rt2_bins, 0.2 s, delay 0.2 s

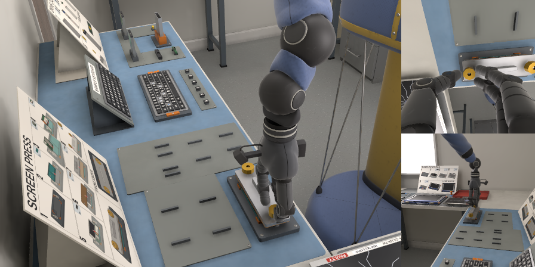R 792 306 69, 0 -1 -100, -38 -92 1, 27, tips 0 -26 177, 15 24 178, -15 24 178. Camera 1212 802 703, -38 -73 -57, -86 50 -7

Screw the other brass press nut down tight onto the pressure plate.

0 127 128 128 128 128 189 210 128 128 128 128 128 128 128 128 128
